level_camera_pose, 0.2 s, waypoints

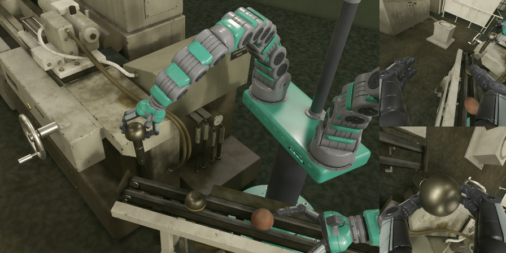R -171 842 880, -54 84 3, -84 -54 4, 52, tips 0 -36 144, 12 33 147, -12 31 147. L 237 788 469, -92 37 11, 5 -18 98, 99, tips 0 59 146, 12 -58 147, -12 -58 147. Camera 1066, 1 68 73, 100 -1 0
R457711470446584503416446504052t500500500i500500500m500500500 L559697367408537511505482598099t500500500i500500500m500500500

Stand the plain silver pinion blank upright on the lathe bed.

R453711483447585504415447506036t500530492i500475493m500476493 L560697367407536511505482598100t500501500m500500501
